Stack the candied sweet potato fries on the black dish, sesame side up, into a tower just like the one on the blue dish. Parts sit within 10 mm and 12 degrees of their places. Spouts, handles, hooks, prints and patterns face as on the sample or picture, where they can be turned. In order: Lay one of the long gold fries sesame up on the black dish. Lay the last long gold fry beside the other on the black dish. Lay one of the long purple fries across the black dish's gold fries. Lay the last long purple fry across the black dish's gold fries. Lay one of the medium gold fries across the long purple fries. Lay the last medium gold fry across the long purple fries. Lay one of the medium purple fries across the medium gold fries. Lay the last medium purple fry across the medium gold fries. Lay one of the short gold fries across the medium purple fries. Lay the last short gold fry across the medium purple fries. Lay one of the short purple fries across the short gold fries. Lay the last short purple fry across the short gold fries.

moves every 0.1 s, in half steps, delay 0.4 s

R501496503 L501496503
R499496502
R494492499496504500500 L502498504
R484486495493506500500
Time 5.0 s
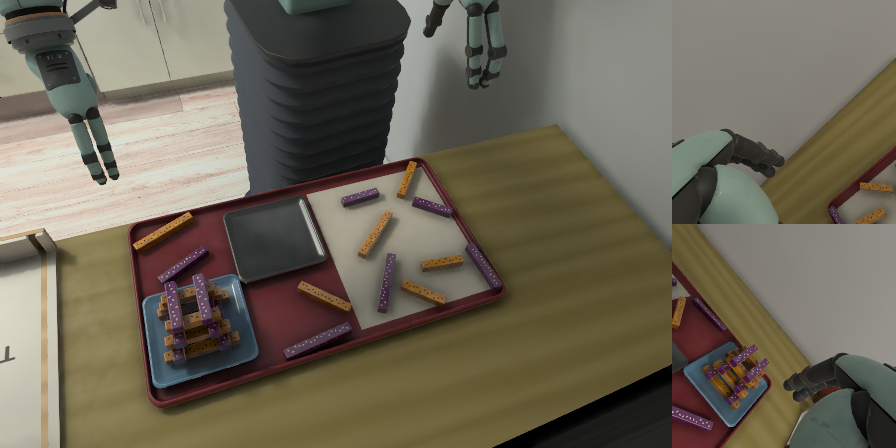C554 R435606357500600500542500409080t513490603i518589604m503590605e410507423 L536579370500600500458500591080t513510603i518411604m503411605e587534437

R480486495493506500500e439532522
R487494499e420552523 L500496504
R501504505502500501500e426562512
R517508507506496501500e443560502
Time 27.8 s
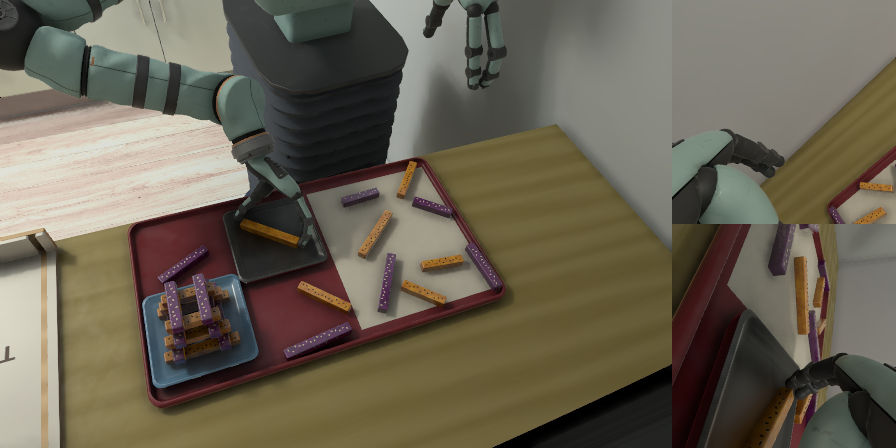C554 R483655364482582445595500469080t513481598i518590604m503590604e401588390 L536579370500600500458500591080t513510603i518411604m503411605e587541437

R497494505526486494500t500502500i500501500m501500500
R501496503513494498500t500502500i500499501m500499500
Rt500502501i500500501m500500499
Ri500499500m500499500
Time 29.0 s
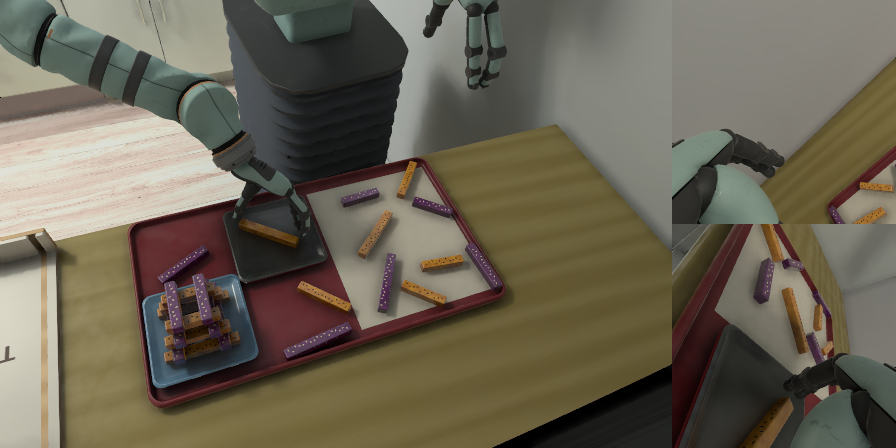C554 R482654365492592462598500479080t511483600i517592603m503596602e398578392 L536579370500600500458500591080t513510603i518411604m503411605e587541437

R502498501483512502500
R500504500487510502500i500501499
R501512503
R501516503
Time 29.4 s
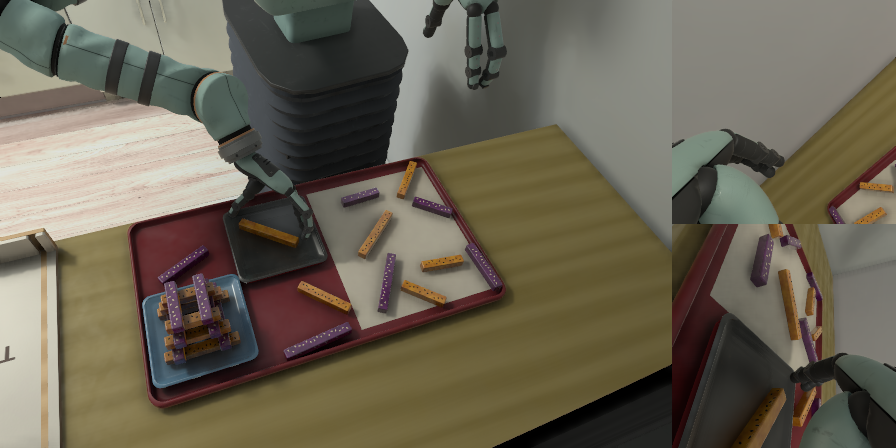C554 R481653364486585449595497469080t513478596i518600598m503601598e399584392 L536579370500600500458500591080t513510603i518411604m503411605e587542437

R501514503
R501508503
R501502503
hold
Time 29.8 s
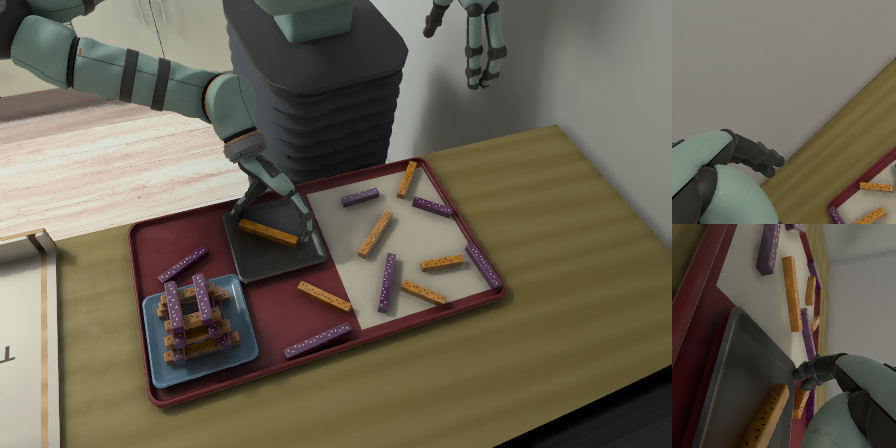C554 R481657363483583447594497466080t513478596i518601597m503601598e400588391 L536579370500600500458500591080t513510603i518411604m503411605e587542437

hold
Rt500500501i500498501m500499501
Rt500506504i500494503m500495503
Rt500509506
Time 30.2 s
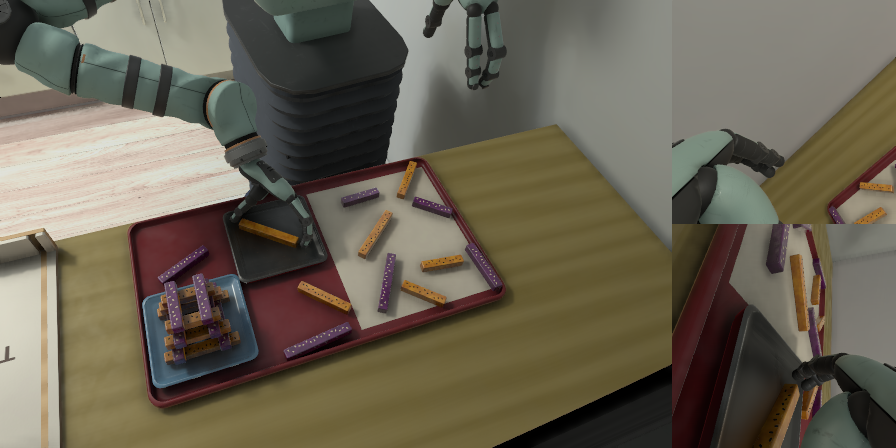C554 R481658364483583447594497466080t513478597i518600598m503601599e400589391 L536579370500600500458500591080t513510603i518411604m503411605e587541437

Rt500504502i500496503m500495503
Ri500497502m500496503
Rt501496497i500502499m500496503
Rt500498498i500499500m500500499
Rt500500499i500498501m500500499
Rt500502501i500496502m500500499
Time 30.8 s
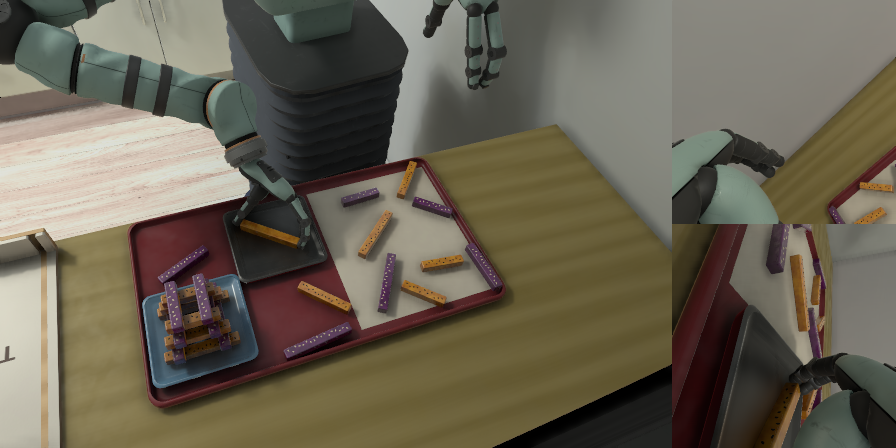C554 R481658364483583447594497466080t513483600i518595601m503595603e400589391 L536579370500600500458500591080t513510603i518411604m503411605e587541437

Rt500499500i500501500m500501500
Rt500503502i500497502m500497502
Rt500504502
Rt500505503
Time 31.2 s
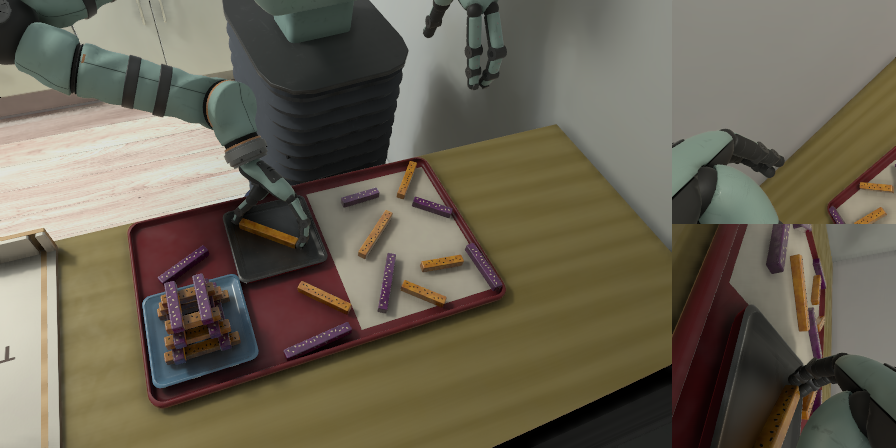C554 R481658363483583447594497466080t513482599i518594601m503595602e400589391 L536579370500600500458500591080t513510603i518411604m503411605e587542437

Rt500501500m500500499
R501492503t500502501i500497501
R501488503
R499484502508494498500t500504501i500496501m500498501
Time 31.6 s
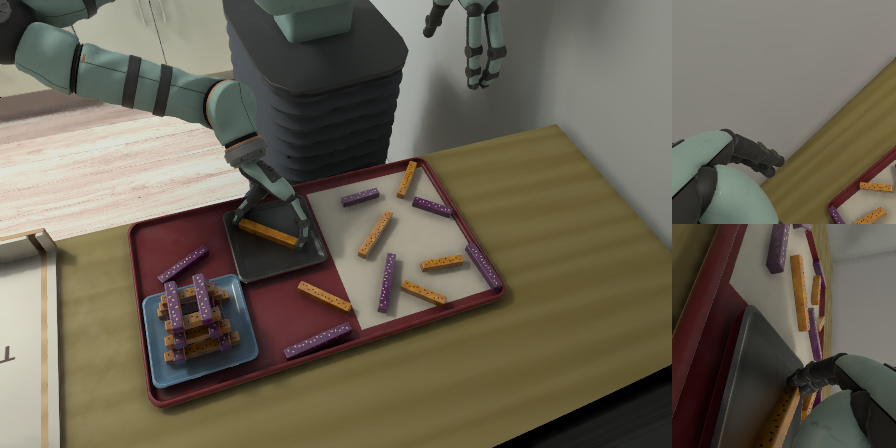C554 R481658364483583447594497466080t512483600i518593602m503593604e400589391 L536579370500600500458500591080t513510603i518411604m503411605e587541437

R498484503520486493500
R499486506527482490500
R498488508530482492500
R497490505530482492500
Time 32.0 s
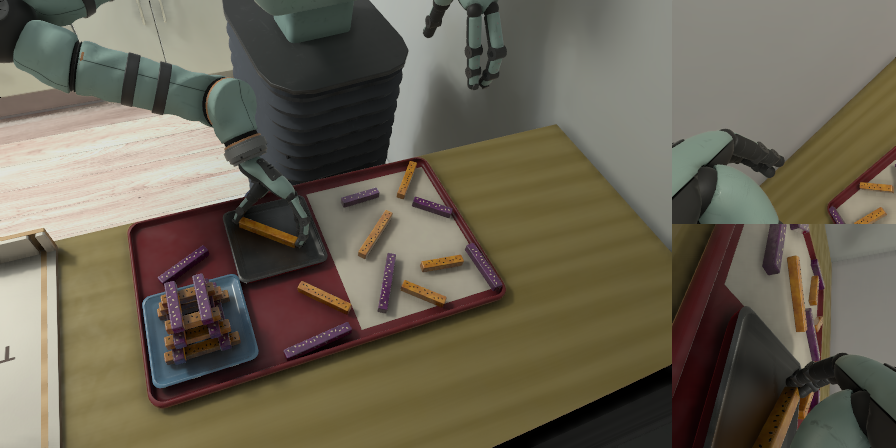C554 R481656364486586450595497469080t513484600i518592602m503593603e399587392 L536579370500600500458500591080t513510603i518411604m503411605e587542437

R499492506530482492500
R500494507531482495500
R500496507533480496500
R498496503529482498500
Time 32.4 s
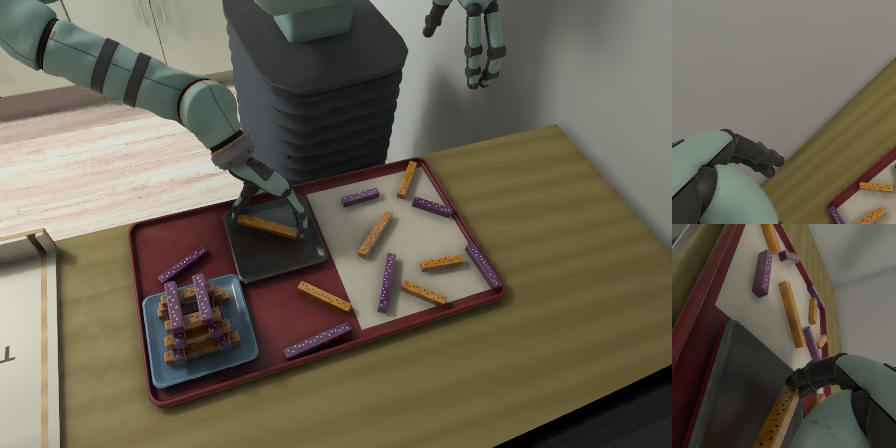C554 R481654365498595470598496482080t513485600i518592602m503593603e397577394 L536579370500600500458500591080t513510603i518411604m503411605e587541437

R498496499523488500500
R502496504523486500500
R502496508529484498500
R502496508531482499500
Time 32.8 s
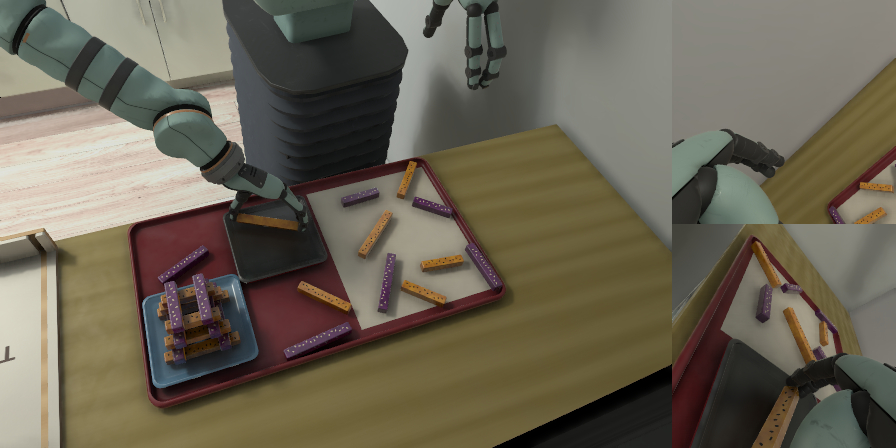C554 R480654366503600491600497494080t513485600i518592602m503593603e401568391 L536579370500600500458500591080t513510603i518411604m503411605e587541437

R502498508532482500500
R503498506531482502500
R503496506530482504500
R503496506530482504500
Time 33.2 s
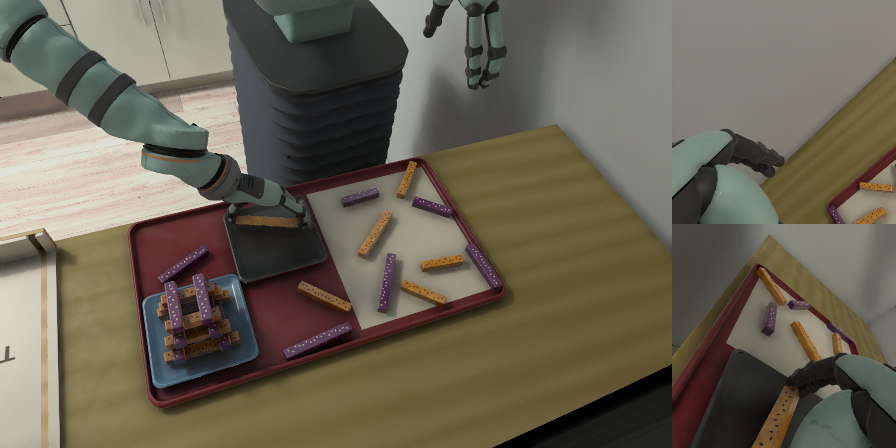C554 R480654367503599513600497506080t513485600i518592602m503593603e402572389 L536579370500600500458500591080t513510603i518411604m503411605e587541437

R502498508531482506500e534538478
R502500508530482508500e535546479
R503502506530480508500e534560485
R501504505525482508500e531572490
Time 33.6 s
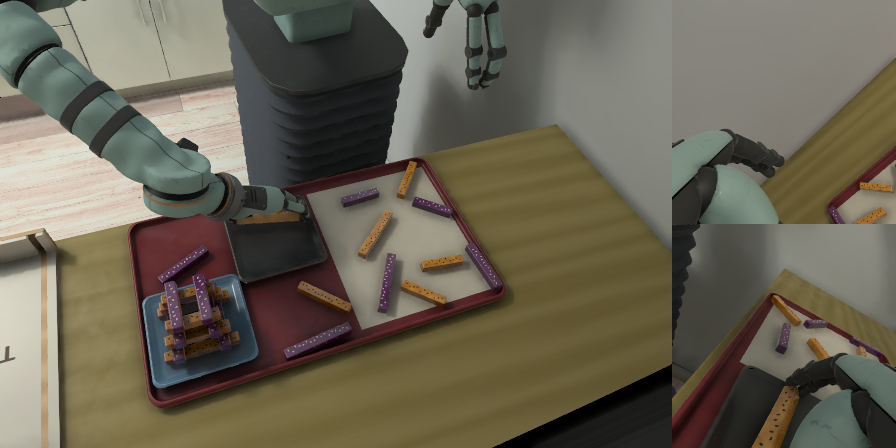C554 R481654369497593536598496519080t513485600i518592602m503593603e408577384 L536579370500600500458500591080t513510603i518411604m503411605e587541437

R500508504515490506500e519554499
R500508504e508530502
R500506504e503518502
R500504504e502514501
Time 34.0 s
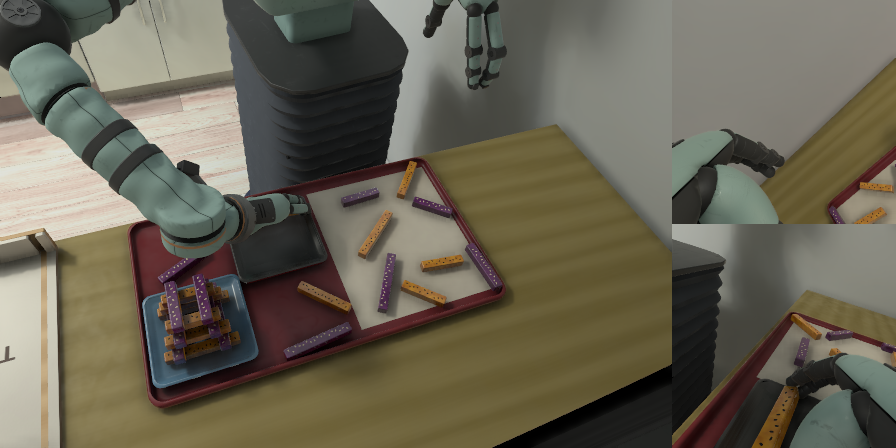C554 R481655370487584553595496530080t513485600i518592602m503593603e415590381 L536579370500600500458500591080t513510603i518411604m503411605e587541437

R501500503
hold
hold
hold
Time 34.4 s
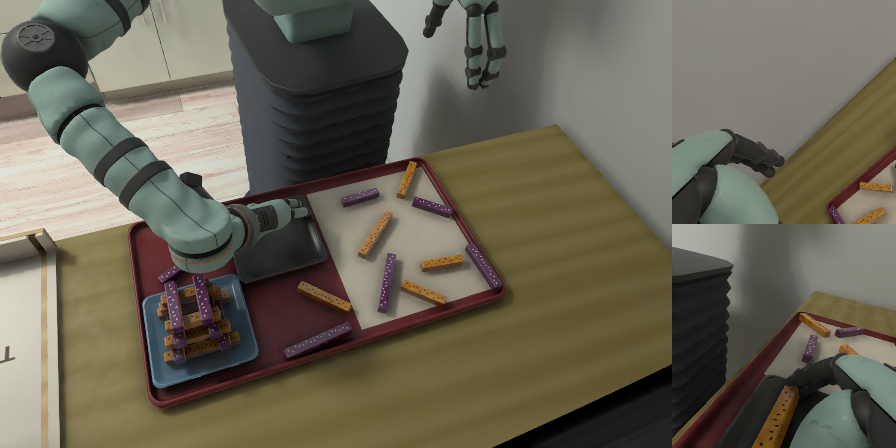C554 R480657370485583554595497531080t513485600i518593602m504593603e415595382 L536579370500600500458500591080t513510603i518411604m503411605e587541437

Rt500501501i499497502m500499501
Rt500501500i500499500m500499500
Rt500499500i500500499m500501500e501508503
Rt499499499i500501499m500502499
Rt498498499i500503498m500503498
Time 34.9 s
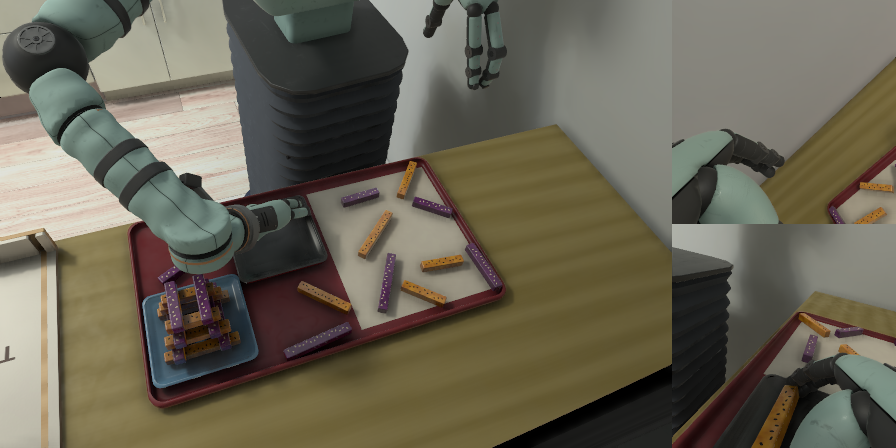C554 R480657370485583554595496531080t513485600i518593602m504593603e415595382 L536579370500600500458500591080t513510603i518411604m503411605e587542437

Rt500497498i500506496m500503497
Rt501496497i499504496m500504497
Rt501497498i499505495
Ri500505496m500503499
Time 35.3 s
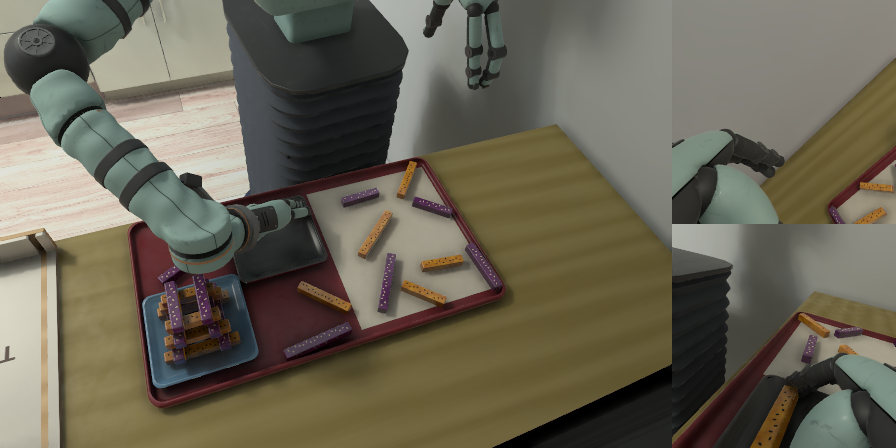C554 R480657370485583554595496531080t512484600i519593603m504594603e415596382 L536579370500600500458500591080t513510603i518411604m503411605e587541437

Rt500499500i500503498m500503499
Rm500504499
R501498503m500504498
Re502510501
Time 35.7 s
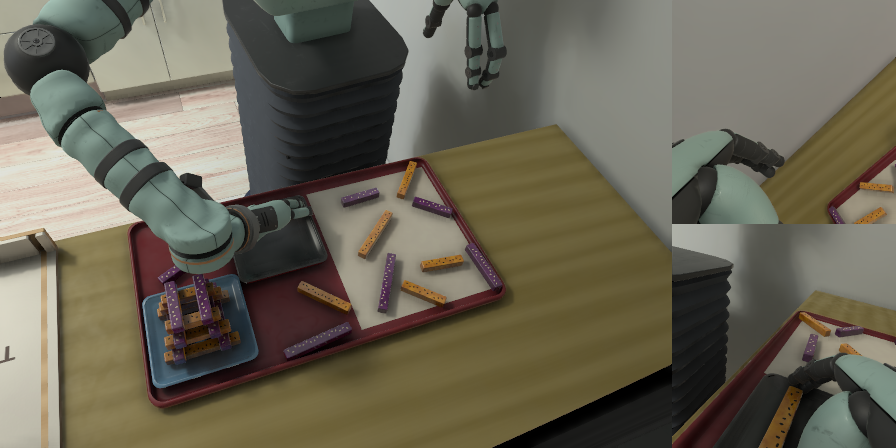C554 R480657370485583554595497531080t513481598i518597599m504597600e415596382 L536579370500600500458500591080t513510603i518411604m503411605e587541437

R501496503m499504498
R499494502t500498499
R501486503m499504499
R502476504497500498500
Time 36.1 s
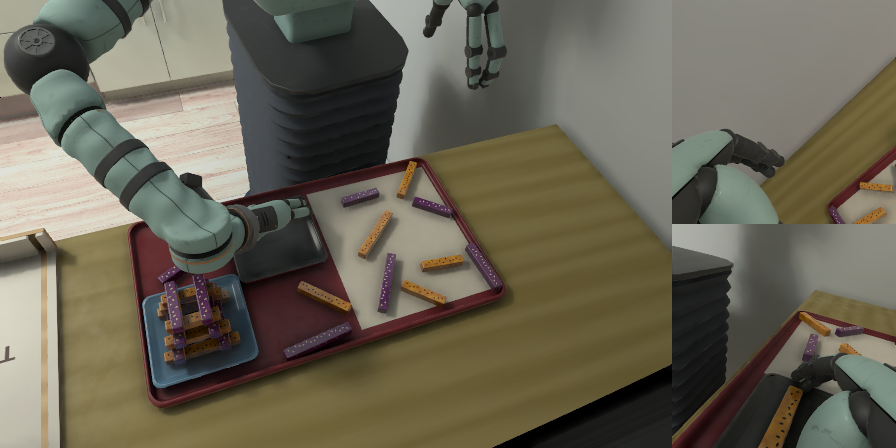C554 R480657370485583554595497531080t513481599i518599598m505598599e415596382 L536579370500600500458500591080t513510603i518411604m503411605e587542437

R506466506482500494500m500500501
R510462510471500490500m500498501
R519464516468500488500
R523470516469500489500
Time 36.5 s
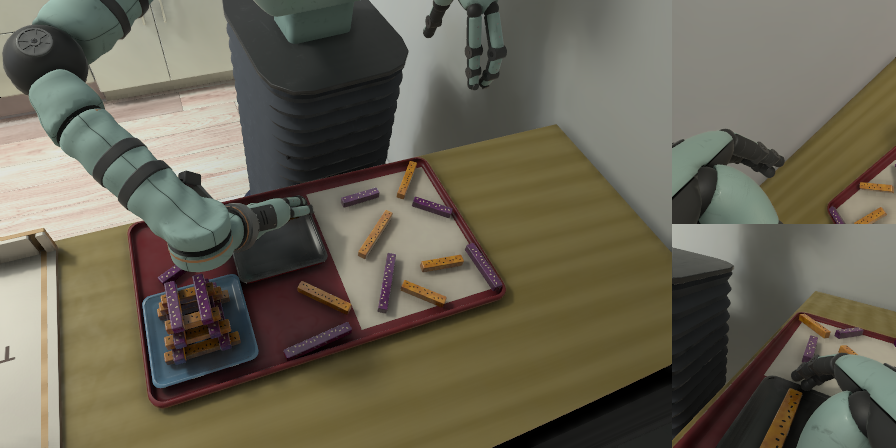C554 R480655370485583553595497531080t513480598i518599598m504602598e414595383 L536579370500600500458500591080t513510603i518411604m503411605e587542437

R515482511483500493500
Ri500501500
hold
R502498501500500500500
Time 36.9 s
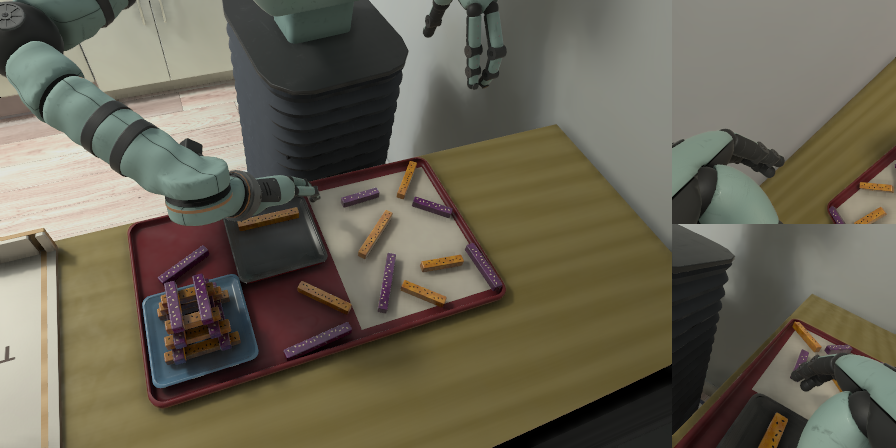C554 R484647372493595531595497532080t513479597i518599598m504601599e407590386 L536579370500600500458500591080t513510603i518411604m503411605e587542437

R501496503
Ri500499500
Rt500501500i500498501
Rt500504503i500495504m500496503
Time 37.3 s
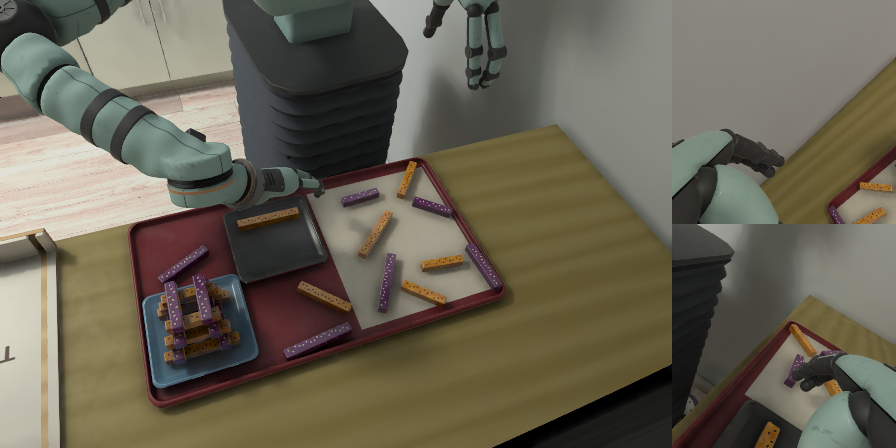C554 R485648372493595531595496532080t513479598i518600598m504600599e407589386 L536579370500600500458500591080t513510603i518411604m503411605e587542437

Rt500507505i500491506m500493505
Rt500509505i500491505m500491505
Ri500493503m500492504
hold
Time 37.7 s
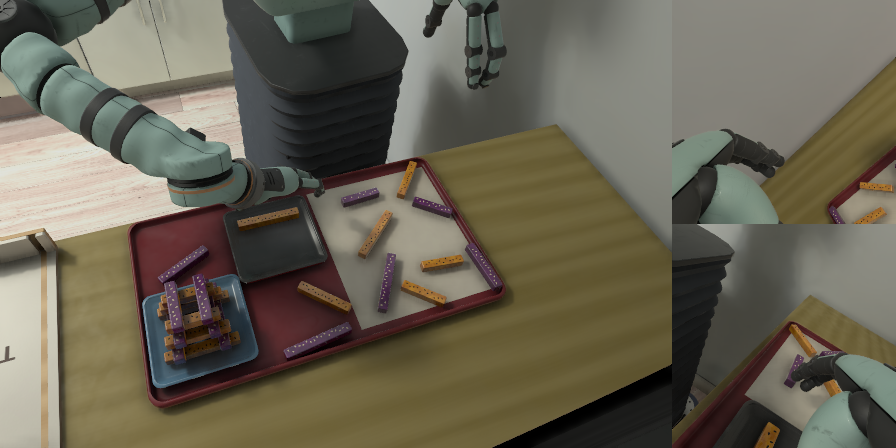C554 R485647372493595531595496532080t513481599i518598600m504599601e407589386 L536579370500600500458500591080t513510603i518411604m503411605e587542437

hold
hold
hold
R515498502487510499500t500508501i500493501m500496500
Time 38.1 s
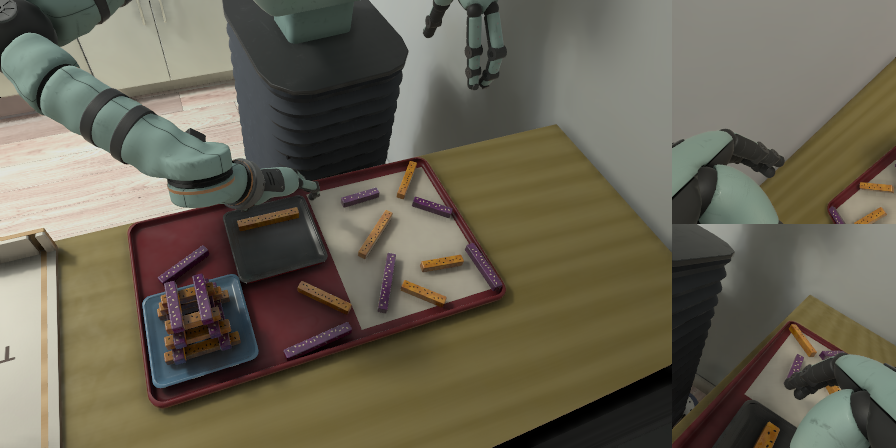C554 R485647372493595531595496532080t513489603i518589604m504590605e407589386 L536579370500600500458500591080t513510603i518411604m503411605e587542437

R530498501476520498500t500514501i500487501m500491500
R535498499479522497500t500515501i500486501m500489500
R535498499483520497500t500513500i500488500m500489500
R535498499487520499500t500512500i500488500m500488500
R535500499487522499500t500511500i500489500m500488500
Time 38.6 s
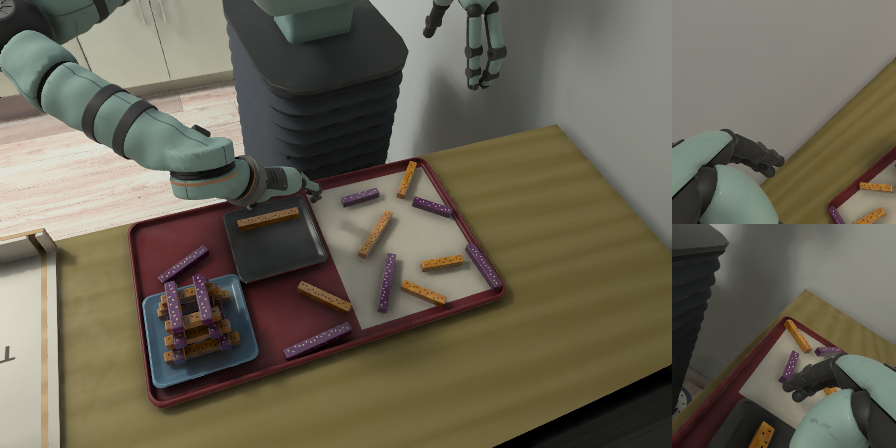C554 R488648372496597522597498525074t513496604i518582605m504585605e405588387 L536579370500600500458500591080t513510603i518411604m503411605e587542437

R536500498486524501500t500505500i500495500m500488500
R538498499486524501500t500504500i500496500m500495500
R538498499486522501500t500499500i500499500m500500499
R538498499486522501500t500503500i500496500m500500499
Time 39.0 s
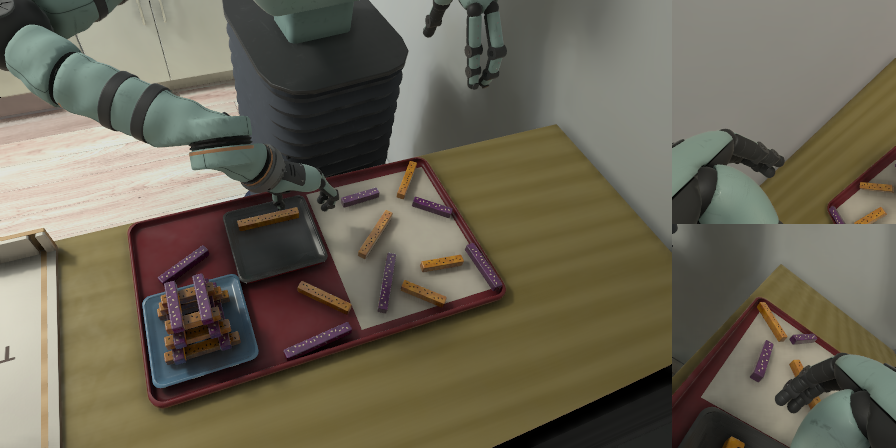C554 R495648371500599512600499509044t513512605i518566605m504571606e407588386 L536579370500600500458500591080t513510603i518411604m503411605e587542437

R539500497491524499500t500501500i500499500m500497500
R539498497496524500500t500503499i500498499m500499500
R539498497500524500500t500503499i500498499m500498500
R539500497500524500500t499500500i500501500
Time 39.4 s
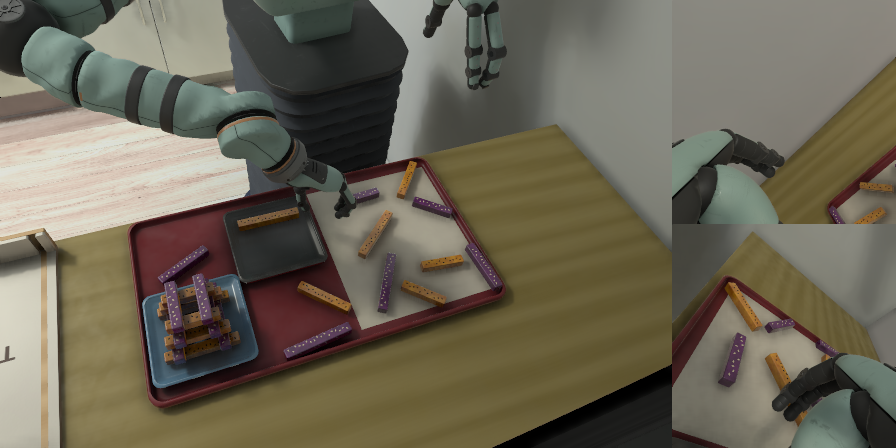C554 R505649369500600500599500489036t513515605i518562605m504566605e411588383 L536579370500600500458500591080t513510603i518411604m503411605e587542437

R536502498500522500500t500499500
R533500498500520500500
R533500496498520499500
R534502497498522499500
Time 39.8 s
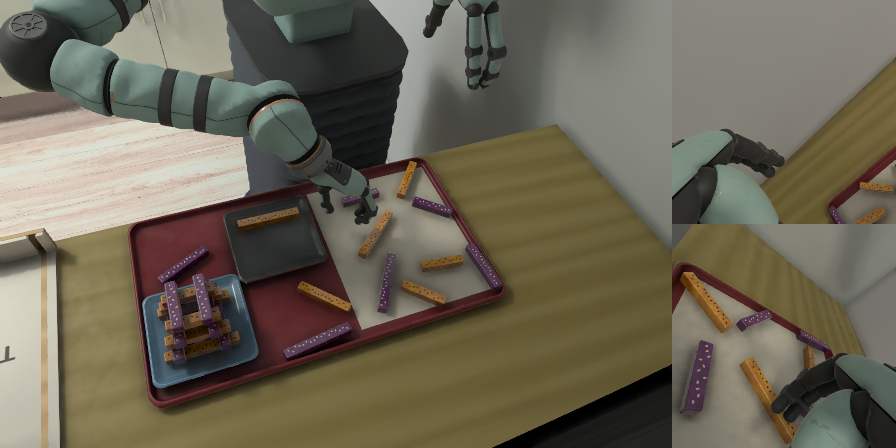C554 R512649368500600500596500474032t513517604i518561605m504563605e418592380 L536579370500600500458500591080t513510603i518411604m503411605e586542437

R533504498500520500500
R531506499500518500500
R519504499497512501500
hold
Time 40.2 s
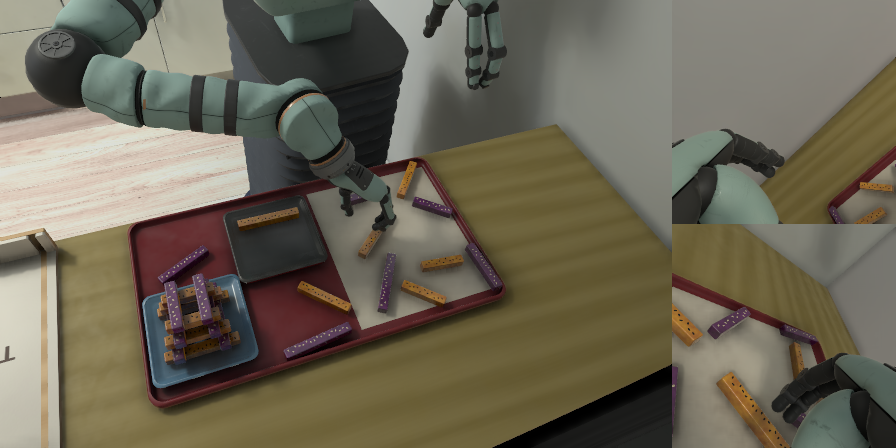C554 R521650367500600500590500457034t513516604i518562605m504563605e425596378 L536579370500600500458500591080t513510603i518411604m503411605e586542437

hold
hold
hold
R501520503t500502500i500497500m500498500
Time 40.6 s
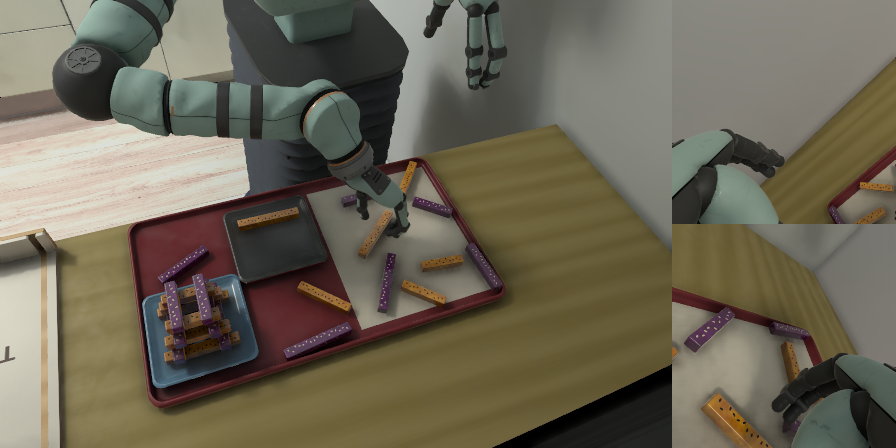C554 R524652366500600500587500450034t513516604i518562605m504563605e430598377 L536579370500600500458500591080t513510603i518411604m503411605e586542437

R501540503t500507500i500492500m500492500
R500532500t500511500i500488500m500489500
R501514503t500510500i500490500m500489500
R501504503500500500500t500505500m500495500
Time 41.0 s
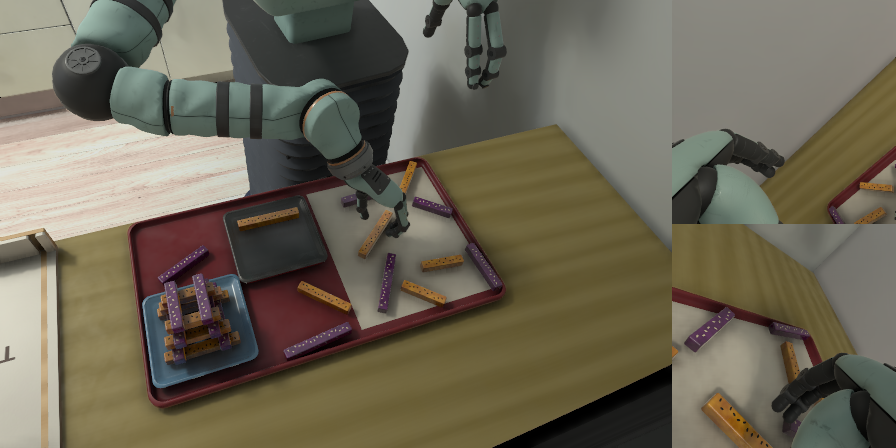C554 R524655366500600500587500451032t513517604i518561605m504562605e430600377 L536579370500600500458500591080t513510603i518411604m503411605e586541437

Rm500496500
Rt500499500m499500500
Rt500504499i500496499m500499500
Rt500505498m500499499
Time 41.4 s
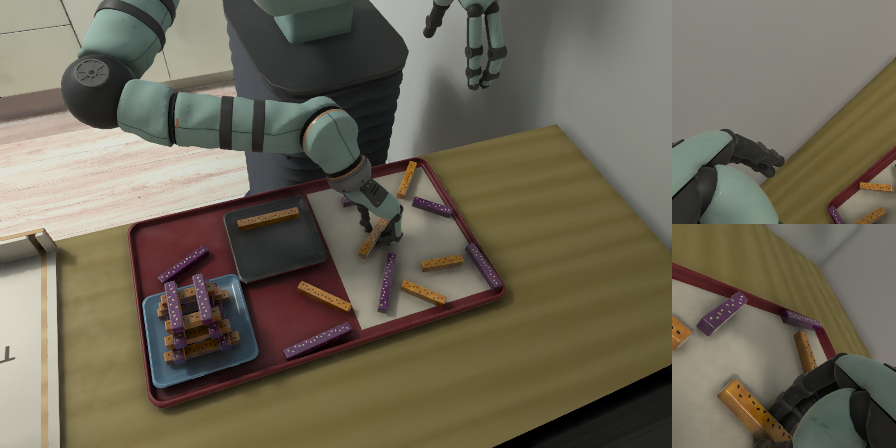C554 R524659366500600500587500451012t513526604i518551606m504551605e430603378 L536579370500600500458500591080t513510603i518411604m503411605e586542437

Rt500506498i500495498m500497499
hold
R501494503t501505499
R501486503i499496499
R498478503500502500500t501506499
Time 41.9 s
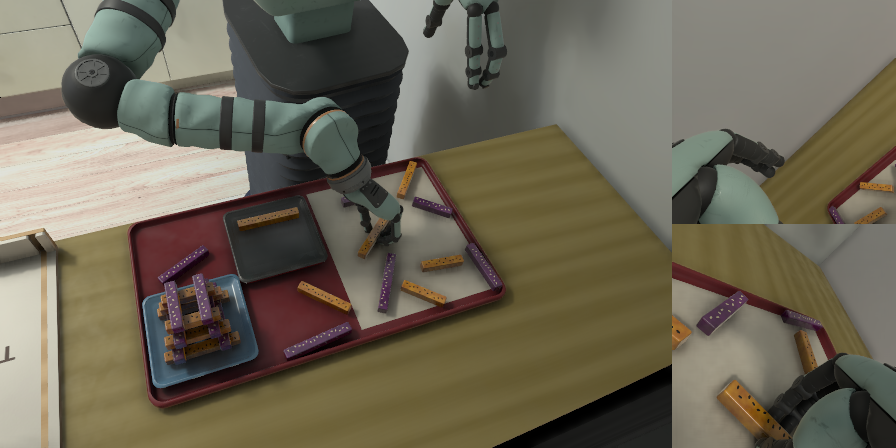C554 R524659366500600500587500451011t513527604i518550605m504551605e430603378 L536579370500600500458500591080t513510603i518411604m503411605e586542437

R485468498500508500500
R467462493500518500500
R440470484500532500500
R418480478500544500500
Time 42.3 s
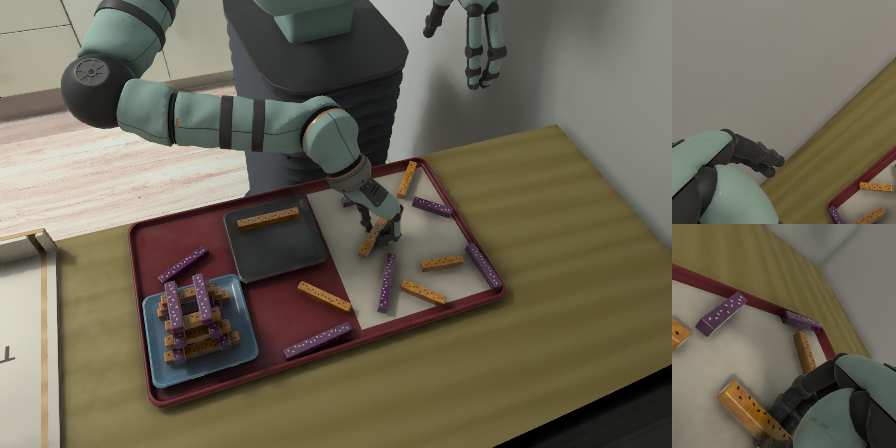C554 R524657366500600500587500450010t513526604i518549605m503550605e430602378 L536579370500600500458500591080t513510603i518411604m503411605e586542437

R409486477500548500500e442474520
R409492477500550500500e446472522
R416494477500548500500
R422496478501542503500
